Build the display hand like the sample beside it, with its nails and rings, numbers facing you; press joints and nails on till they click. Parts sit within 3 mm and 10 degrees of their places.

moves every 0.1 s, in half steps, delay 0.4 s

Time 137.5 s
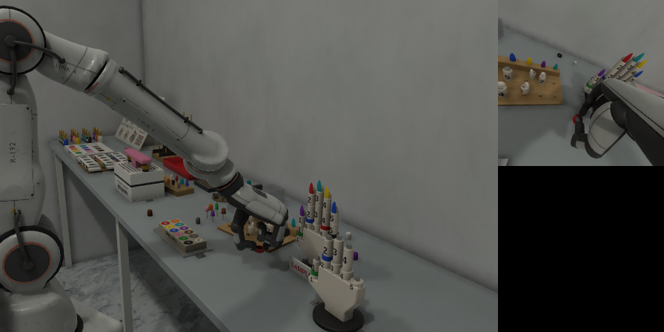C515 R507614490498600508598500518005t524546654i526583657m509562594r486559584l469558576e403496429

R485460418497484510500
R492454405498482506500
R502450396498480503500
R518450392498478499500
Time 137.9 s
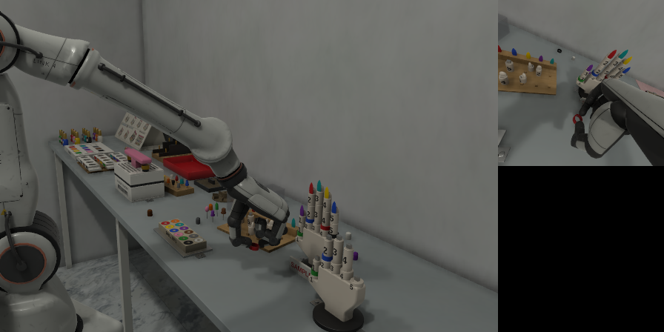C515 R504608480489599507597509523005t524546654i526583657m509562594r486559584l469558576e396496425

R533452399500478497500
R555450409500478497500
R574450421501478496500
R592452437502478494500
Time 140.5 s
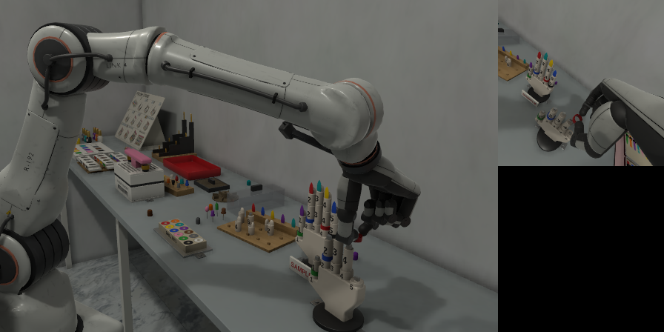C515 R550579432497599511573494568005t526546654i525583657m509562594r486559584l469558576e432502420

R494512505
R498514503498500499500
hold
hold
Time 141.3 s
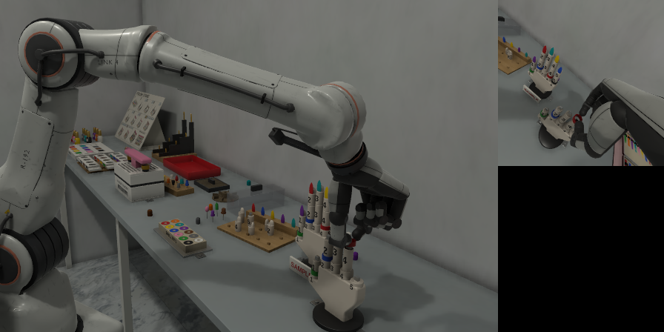C515 R548582434500600504573497568005t526546654i525583657m509562594r486559584l469558576e427500422

R498508499
R497508500
R497506500
R499502502
hold
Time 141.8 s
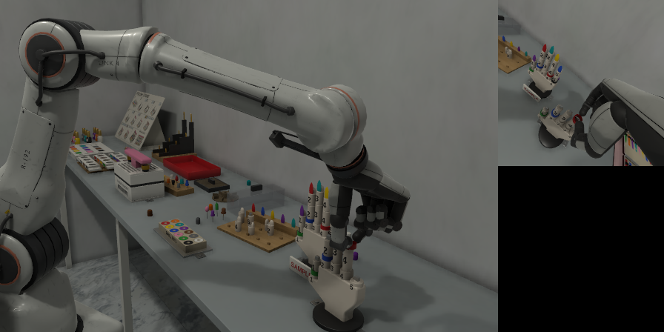C515 R548583434500600504573497568005t525546655i525583657m509562594r486559584l469558576e428501422

hold
R497498500
hold
R497502500
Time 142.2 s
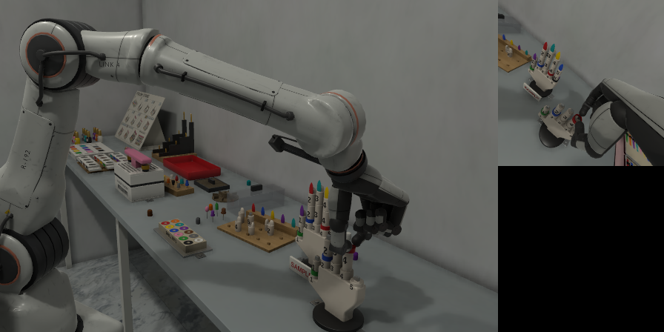C515 R548585434500600504573497568005t524546655i525582657m509562594r486559584l469558576e428501422

R499506502
R499514502
R497520500
R497522500
R497522500
R497524500
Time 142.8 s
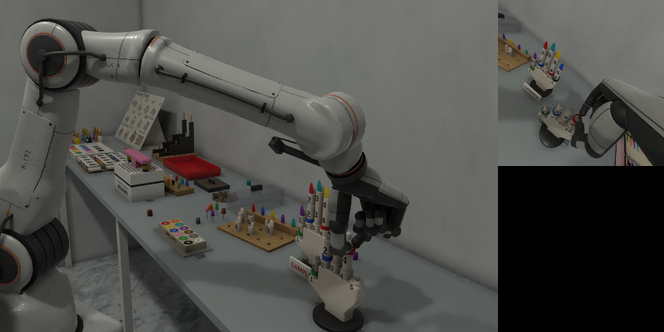C515 R548586434500600504573497568005t524546655i525582657m509562594r486559584l469558576e428501422

R497522500
R497516500
R497510500
hold
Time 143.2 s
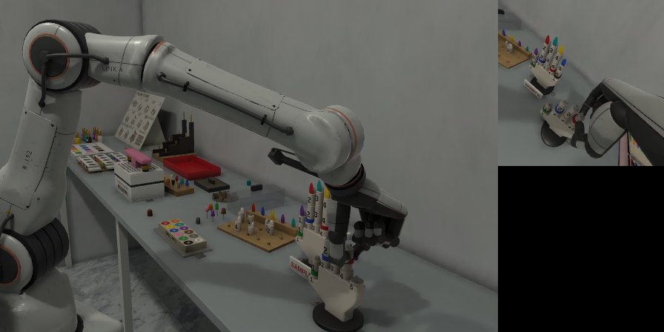C515 R548591434500600504573497568005t524546655i525583657m509562594r486559584l469558576e429501422

hold
hold
Rt500502499i500498499
Rt500499500i500499500
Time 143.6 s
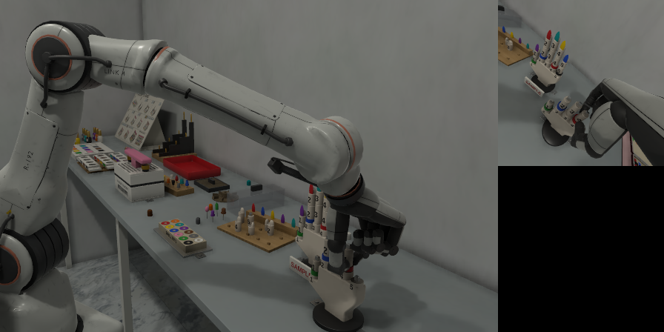C515 R548595434500600504573497568005t524546655i525583657m509562594r486559584l469558576e430501422

Ri500501500
Rt500498500i500502500
Rt500497500i500503500
Rt500496500i499503500
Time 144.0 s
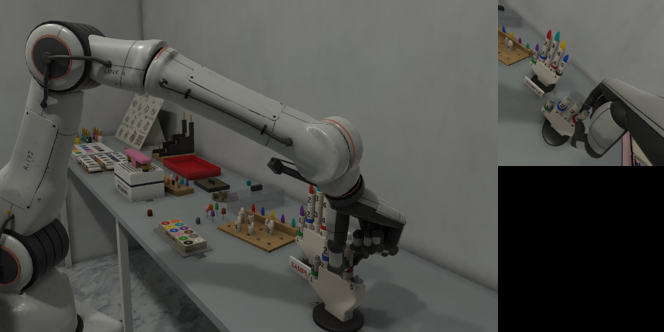C515 R548594434500600504573497568005t524546654i525583657m509562594r486559584l469558576e430501422

Rt500495500i499508500m500500504r500499503l500499502
Rt500498500i499506499m500499508r500497505l500498506
Rm500500508r500497505
Rt500501500m499500506r500498504l501499505
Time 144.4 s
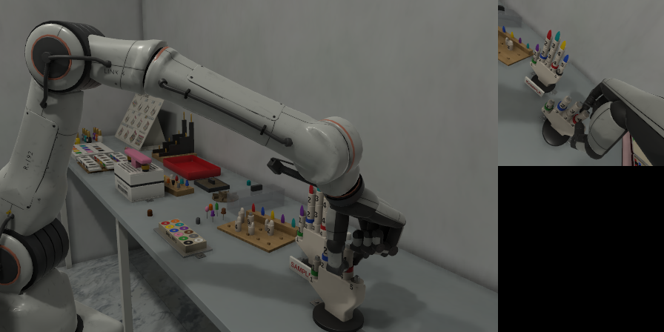C515 R548595434500600504573497568009t524543654i525585657m509562594r486559584l469558576e430501422

Rr500500503
Rm500500503r500500503l501500502
Rr500501502
Rr500501502l500500501
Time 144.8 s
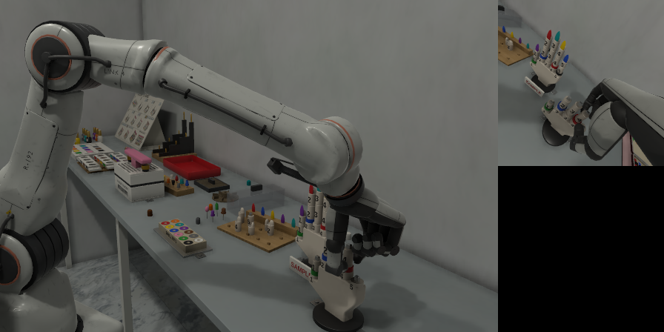C515 R548595434500600504573497568015t524540654i524592656m509562602r486556589l469556581e430501422

hold
R499490502
R500474500
R498458503
R494444511
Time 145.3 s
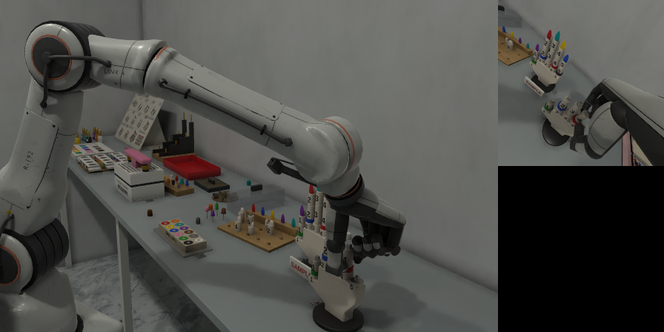C515 R548595434500600504573497568014t524541654i524592656m509561605r486557593l470555584e430501422

R493452515
R497474508
hold
hold
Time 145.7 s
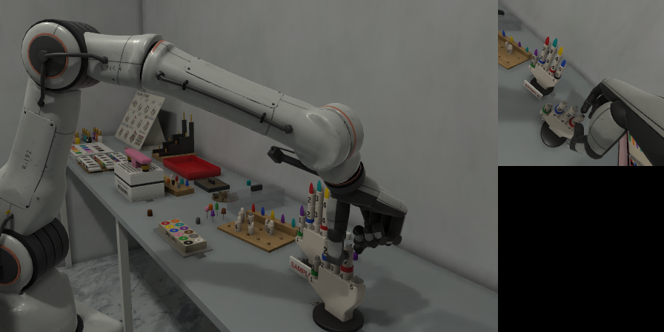C515 R548588434500600504573497568014t524541654i524592656m509561605r486557593l470555584e429501422

R497500500
hold
Rt501497506i499506508
Rt500482517i497523519
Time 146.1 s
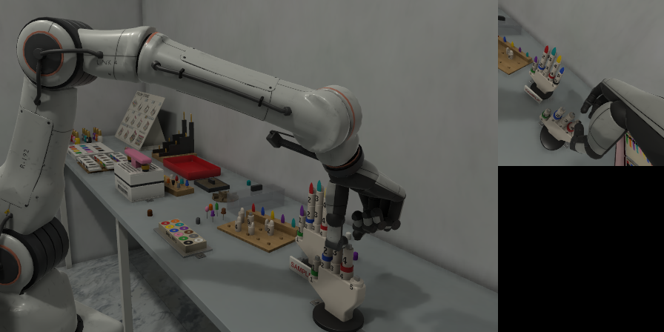C515 R547583436501600504573497568014t524541654i524592656m509561605r486557593l470555584e427500423

Rt501465522i496543520
Rt499457514i499542510
Rt497463503i501524501
Ri501513498
Rt498490498
hold
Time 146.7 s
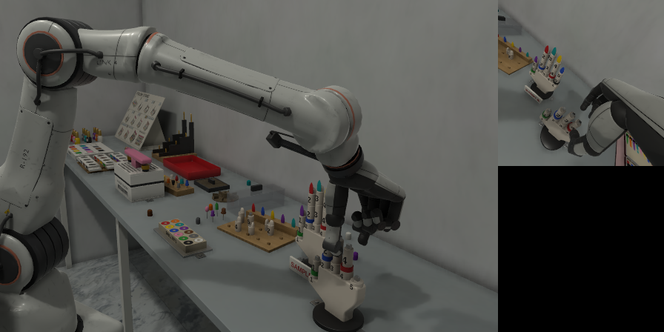C515 R547584436500600504573497568047t525522672i521619677m509562605r486557593l470555584e427500423

R496498502500498500500t500507501i500498501
R485498506t500512502i500493502
R471498515500498500500t500512501i500489502
R451496531498496499500t500512500i500488501
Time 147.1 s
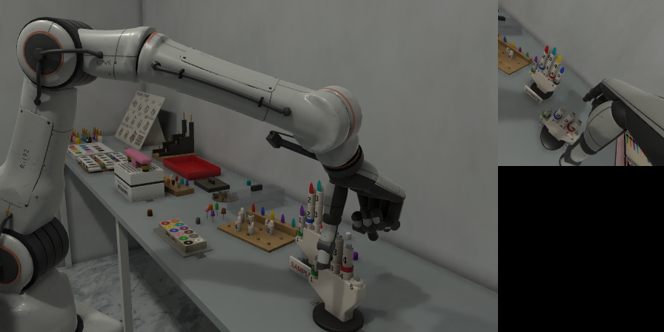C515 R547584436500600504573497568099t521484675i521648676m509562605r486557593l470555584e427500423

R436494547498492499500t500510500i500489500
R426494567500488500500t500511500i500491500
R420494584500486500500t500512500i500490500
R424496598500486500500t500510500i500490500
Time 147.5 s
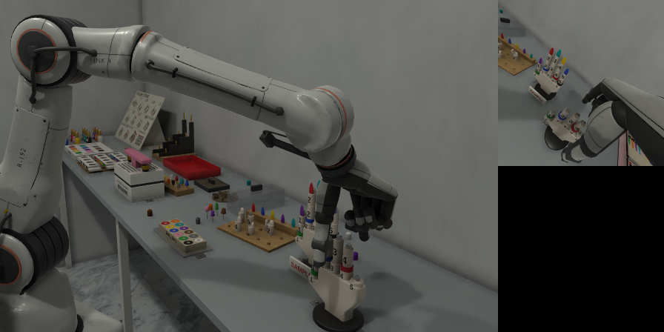C515 R544584437500600504572497569084t522496677i521640678m509562605r486557593l470555584e424499423

R432494607502484501500t500509500i500491500
R440496613502482501500t500509500i500490500
R448496616502482501500t500509500i500490500
R457496618502482501500t500509500i500489500
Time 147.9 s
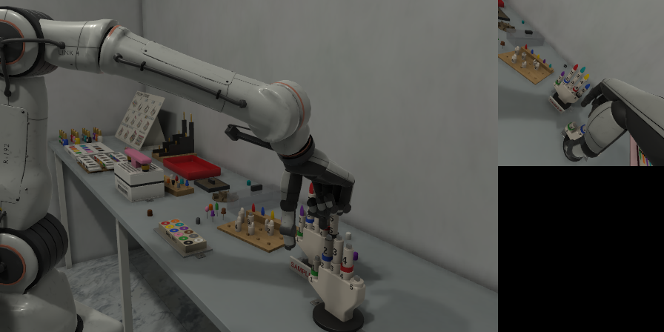C515 R527583454502600503565497576059t522512677i521624679m509562605r486557593l470555584e410497426

R460496621502480501500t500509500i500488500
R465500620503482500500t500509500i500487500
R470506624503482500500t500510500i500486500
R477518621503482500500t500511500i500486500
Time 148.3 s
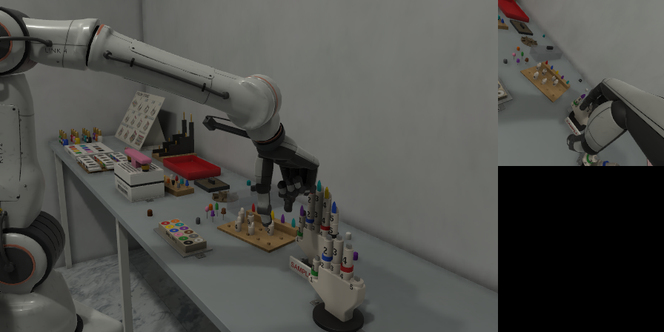C515 R514582479501600503555497583042t522523677i521611679m509562606r486557593l470555584e402496427

R479526623503484500500t500511500i501487500
R480530621503486500500t500511499
R483528621506486499500t500505499i501492498
R487526609506488499500t501520494i503478492m500500497r500500497l501501498
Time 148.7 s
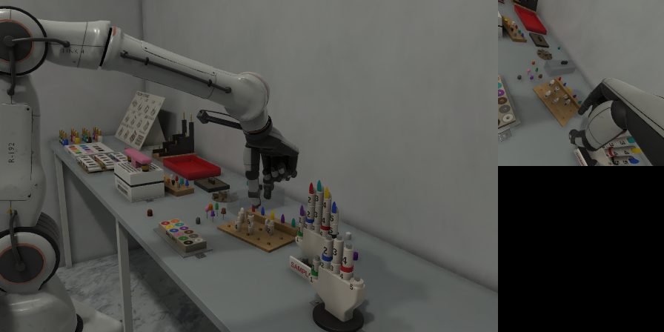C515 R507583505501600502543498590022t522535677i522595679m509562605r486557593l470555584e405496429

R491524594504490498500t500502500i499500500m499500500r499500500l501500500
R494524574504494498500t499499501i499507502
R495528552503496500500i499507502m500501500r499500500l500499500
R499528527t500499501i500504501m500500501r500500501l500500501
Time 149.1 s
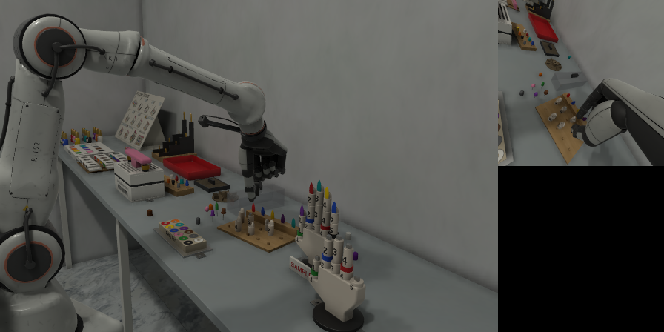C515 R503590531500600502532498595003t522546676i523581678m509562605r486557593l470555584e415498438

R501524511
R500516503i499503501
R501504498503500500500
Rm500500499
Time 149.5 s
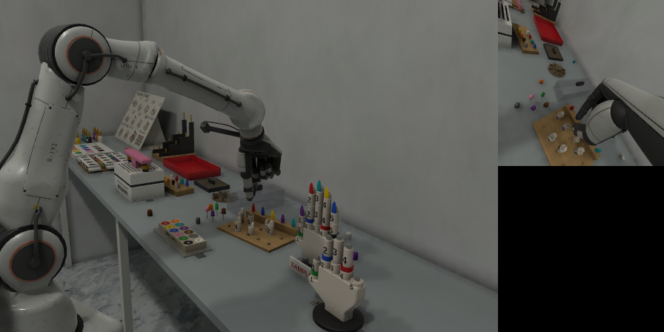C515 R502596545501600502528498596001t521549676i523581677m509562605r485557593l470555584e422501446

hold
R498498499
hold
hold
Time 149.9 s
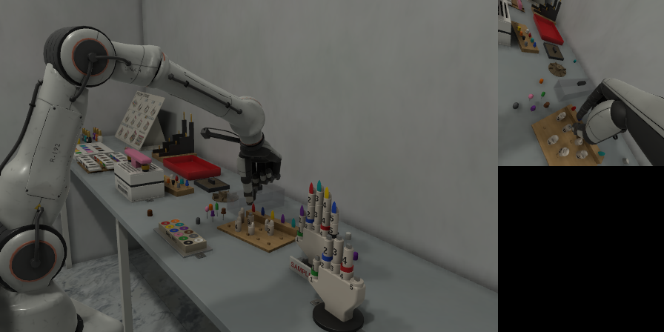C515 R502599546501600503528497596002t521549677i522583678m509562606r486557594l470555585e424502448

R500498497
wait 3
R498508496501498498500t500495500i500505500
R496520495
R496528495t500495500i499505500
R498532496t500498500
R500534497
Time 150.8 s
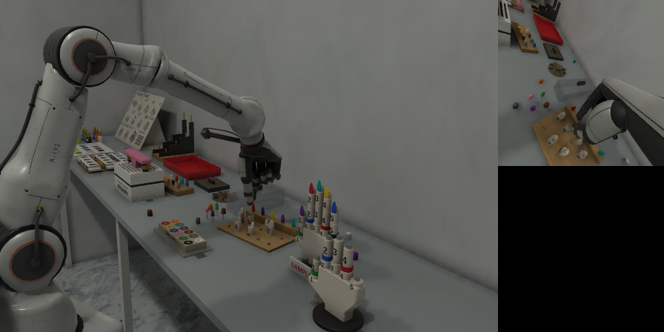C515 R502599546501600503528497596002t522549677i522584678m509562606r486557594l470556585e424502448

R498536499
R498532499
R498526499501498498500t500503500i500497500
R498518499t500505500i501495500
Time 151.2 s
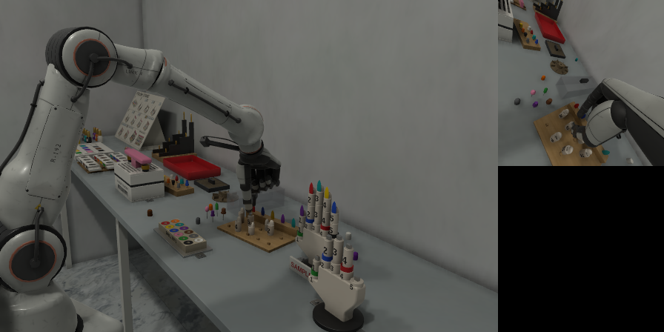C515 R502604546501600504527496596009t521544677i522588678m509562606r486557594l470556585e425502448

R498512496t500505500i501495500
Rt500504500i501495500
Rt500503499i500496499l500500499
R500498500t501510497i501488496m500500496r500501496l501500497
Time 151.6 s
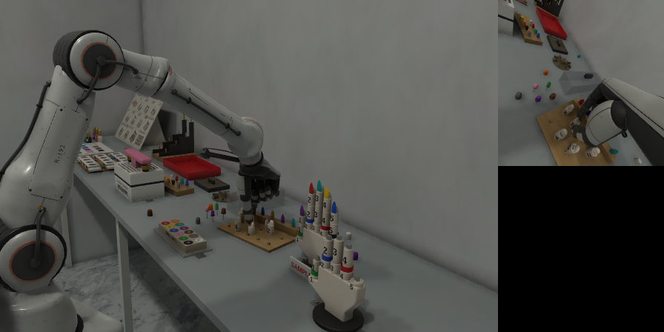C515 R502612546501600504526496596009t521545677i522588678m509562605r486557594l470556585e427503450

Rt502517494i503482493r500500496l501501496
R498496499t502519494i503481493m500500495r500500496l501501496
R498482499t502520493i503481493m500500495r500500496l501501496
R501466496t502520494r500500496
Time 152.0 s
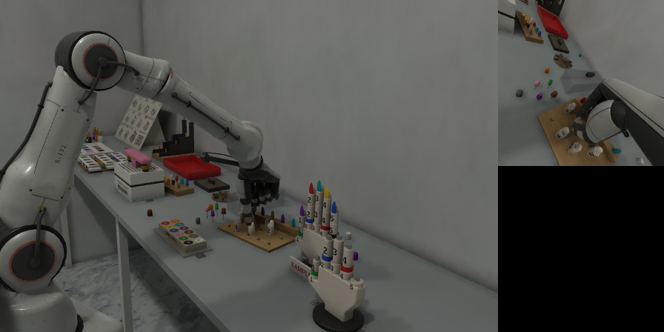C515 R501613546502600504526496596003t521548677i523584679m509562605r486557594l469556585e427504450

R505452484m500500496r500501496l501501497
R513444467500502500500m500500496r500501496l500501497
R522436446
R529430426499502502500m500500496r500501496l500501497
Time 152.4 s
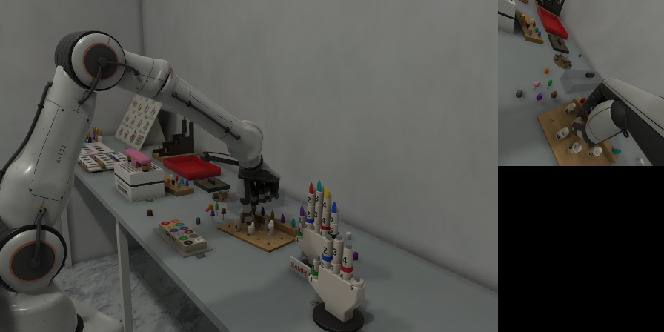C515 R502612546502600504526496596002t522549676i523582678m509562600r486557589l470557580e427503450

R534424413499504502500
R539420407499504502500m500500496r499501497l500501497
R541418405499504502500m500501496r499502498
R542418403499506502500
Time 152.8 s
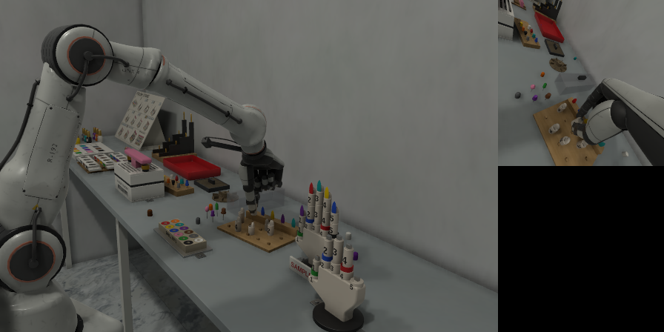C515 R504601539502600505527495596002t522549676i522582678m509563595r486558584l470558576e423501445

R540422402497506500500
R543428399496506502500
R546442391497506500500
R546462389497506500500
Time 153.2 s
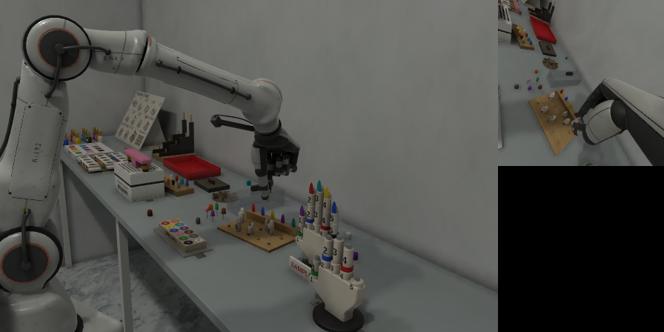C515 R512583519502600505530494595002t521549676i522582678m509563590r486559580l469559573e418498436

R548480383498506503500
R550496380498506503500
R551506378497508500500
R553506376497508500500
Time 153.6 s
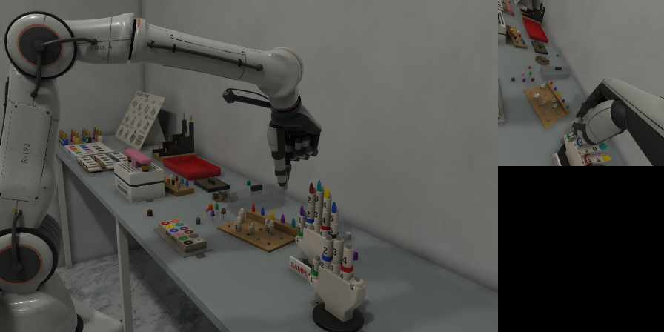C515 R522568497502600505534494594002t521549676i522582678m509564589r485560580l469559572e416497432

R551506378497506500500
R551506378497506500500
R545506386497506500500
R541508398497504500500
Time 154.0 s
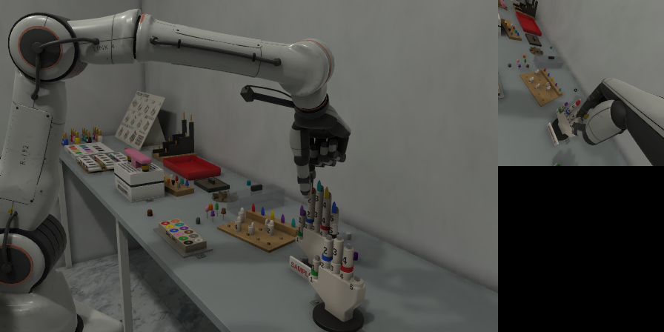C515 R532566472502600505539495592002t521549676i522582678m509564589r485560580l469559572e421498429

R535520416497504500500
R527534432
R517546458498502499500
R508550476
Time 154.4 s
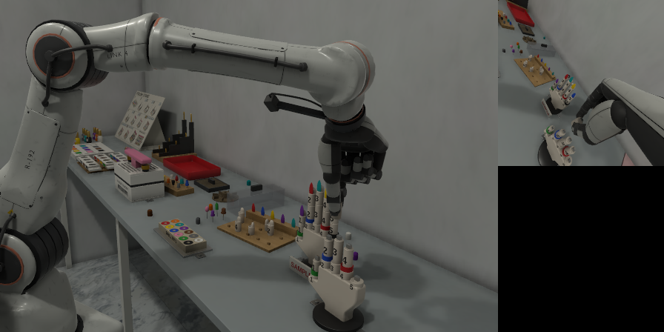C515 R543567446502600504543495590002t521549676i522582678m509564589r485560580l469559572e430501423

R502544491
R498532499
R496518502
hold
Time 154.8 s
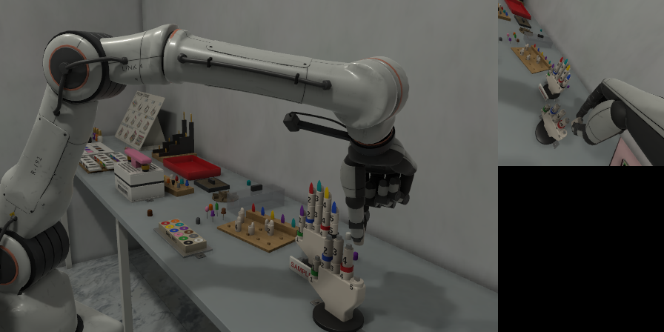C515 R550574431502600504545495589002t521549676i522582678m509564589r485560580l469559572e438505419

hold
R499498502
hold
hold
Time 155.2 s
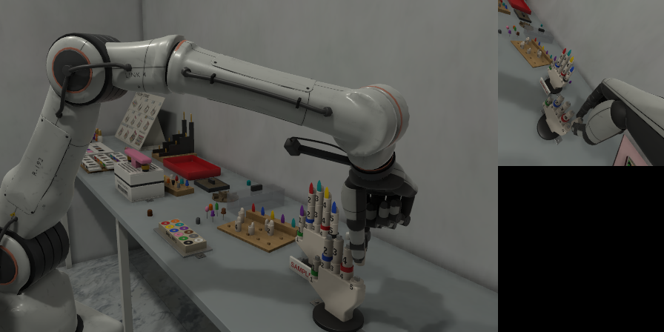C515 R550582429502600504545496589002t521549676i522582678m509564589r485560580l469559572e439506418

R499498502
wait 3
R495506504497500500500
R492516504495498504500
R493520502
R497520500
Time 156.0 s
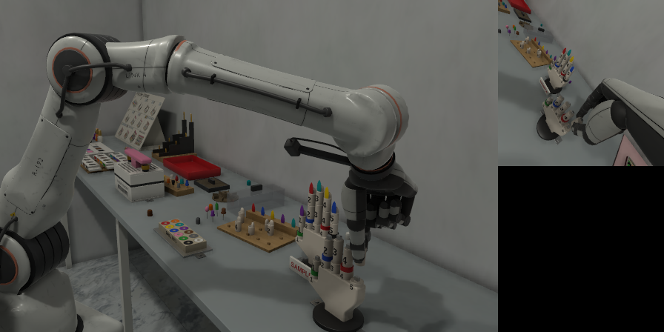C515 R550582430502600504545496589002t521549676i522582678m509564589r485560580l469559572e439506418

R499514502
R499510502
R497506500
R497506500
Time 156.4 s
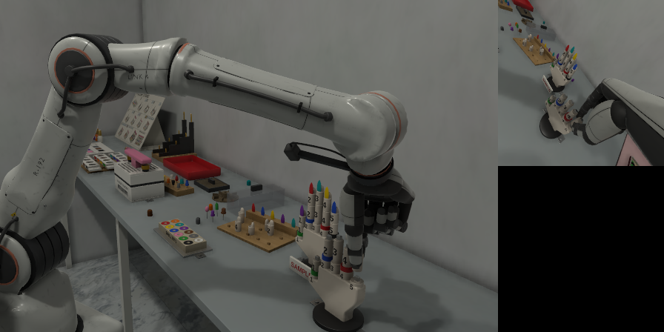C515 R549585430500600501545499589002t521549676i522582678m509564589r485560580l469559572e439506419

R497506500
R497510500
hold
R499508502
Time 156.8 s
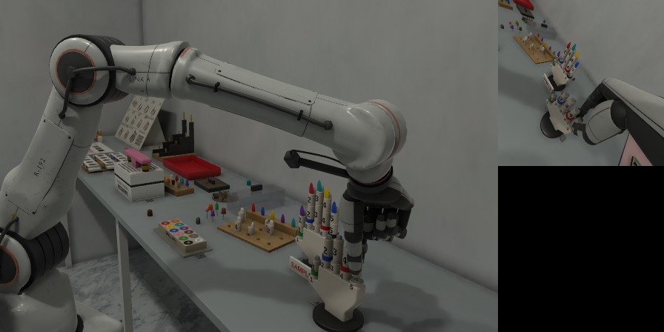C515 R549588430500600501545499589002t521549676i522582678m509564589r485560580l469559572e440506418

hold
hold
R497510500t503523492i504478492r500501499
R497514500t504529489i505473489
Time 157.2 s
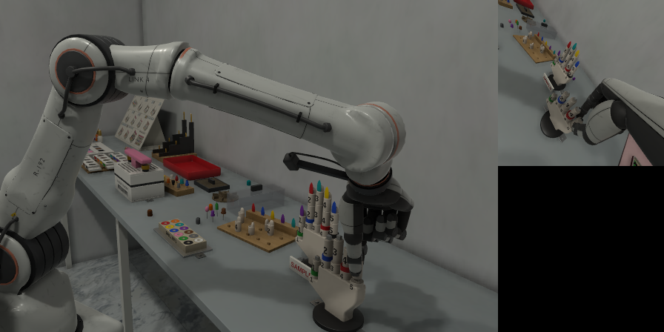C515 R549588430501600501545498589002t521549676i522582678m509564589r485560580l469559572e440506418

R497516500t504530488i505472488
R497520500i505471488
R497522500t504529489
R494524501
R490528503
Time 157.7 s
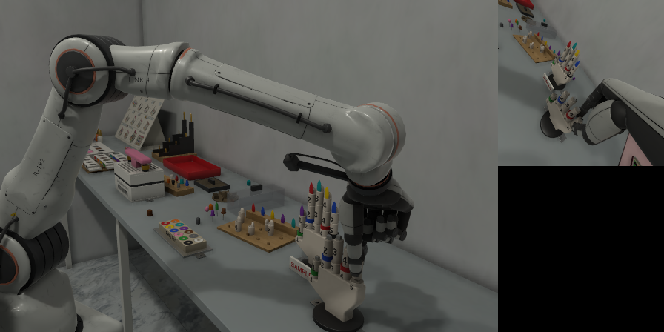C515 R550589430501600501545498589002t521550676i523582678m509564589r486560579l469559572e440506418

R488532503
hold
hold
R488526506
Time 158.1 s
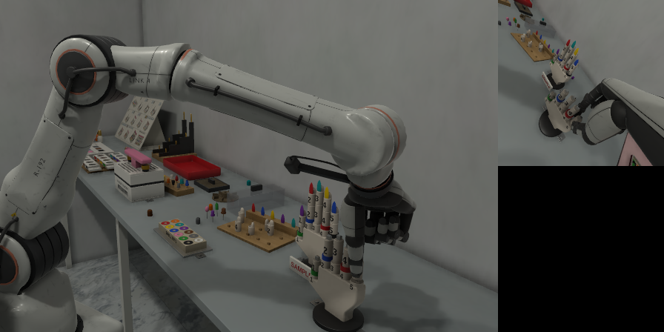C515 R551589429502600501546498589000t525551675i532582679m509564589r486561579l469559572e440506418

R488520506
R488514506
R488510506
R488508506
hold
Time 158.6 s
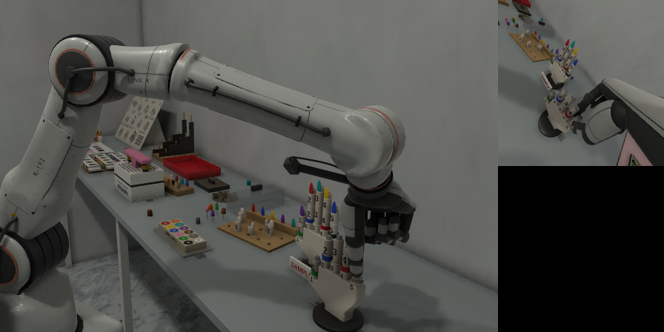C515 R551589429502600502546497589000t525551676i532582678m509564589r486561579l469559572e440506418

hold
hold
hold
hold
hold
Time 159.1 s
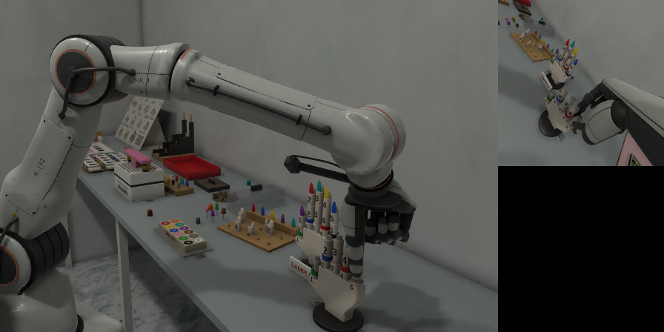C515 R551589429502600501546498589000t525551676i532582679m509564589r486561579l469559572e440506418

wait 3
R488514506t500529489i496470486
R488518506t500530488i496469485
R489522504
R492526504i500468486
R493532502
R493534502
R496528502
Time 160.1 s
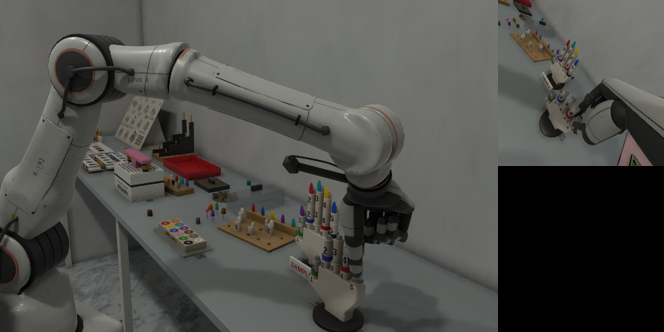C515 R550589430502600501546498589000t522551675i528582678m509564589r486561579l469559572e440506418

R499526502499500502500
R499520502
R498514503
R498506503
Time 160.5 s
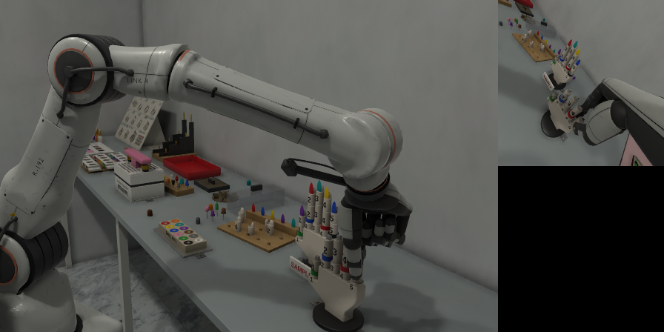C515 R549590430502600502545498589001t519551675i523582678m509564589r486561579l469559572e440506418

R498500503
hold
R499500502
hold
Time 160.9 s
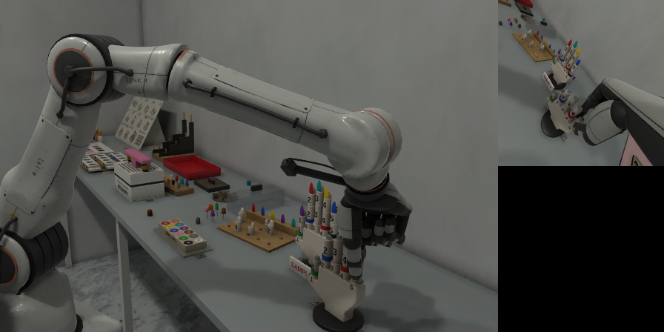C515 R549590430502600501545498589001t519551675i523582678m509564589r486561579l469559572e440506418

hold
Rt503516495i503484494
Rt500499500i500499500
Ri500501500
Rt500499500i499502500
Rt500499500
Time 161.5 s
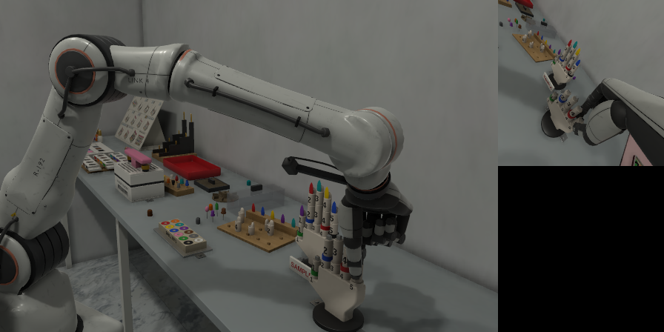C515 R549590430501600501545498589001t519550676i523582678m509564589r486561579l469559572e440506418

R499500502t500498500i499503500
Rt500496500i499504500
Ri499504500
Rt500499500i500503500m500500501r500500501l500500501
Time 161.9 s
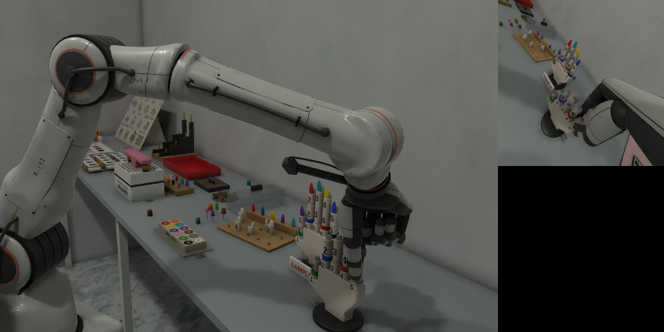C515 R549590430501600501545498589005t519548676i523584678m509564589r486561579l469559572e440506418

Rt501500500i500501500m500500503r500496504l500499502
Rt502500500m500498510r500497509l501497507
Rm500499506r500499506l501498504
Rt501499501i499500500m500499510r500500504l501498507
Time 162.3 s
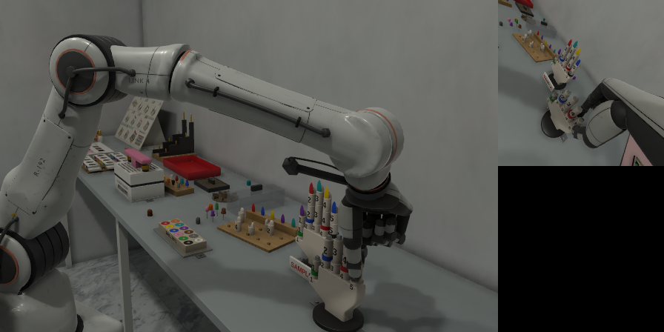C515 R549590430501600501545499589010t519544676i522588678m509564589r486561579l469559572e440506418

Rm500500508r500500503l501499506
Rm500500507
Rt501499501i500503501
Rt500486502i499517503r500500501
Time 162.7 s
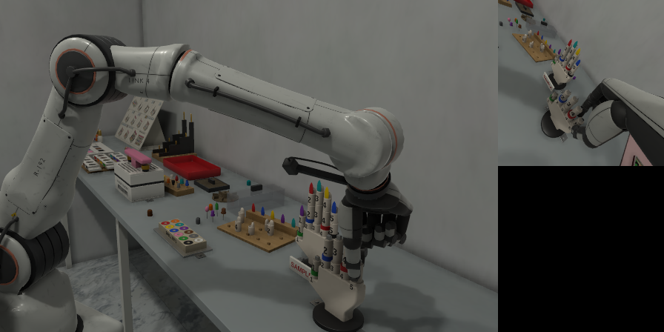C515 R549590430501600501545499589010t521544676i522589678m509562596r486558587l469557578e440506418

Rt500466503i499538503r500500501
Rt500452500i499549498m499500501r500500503l500500501
Rt501456496i501539494
Rr500500503
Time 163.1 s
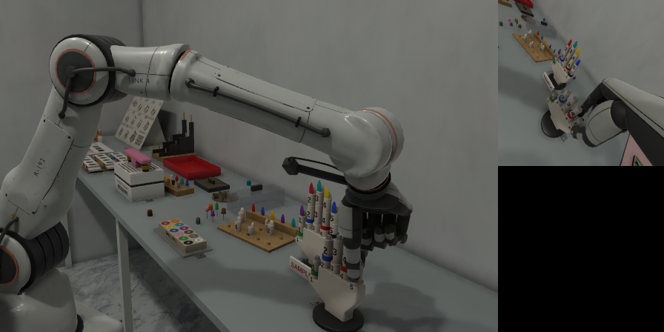C515 R549590430501600501545499589013t521542677i522591679m509562605r486558590l470555584e440506418

Rt500489497l501500500
hold
hold
hold
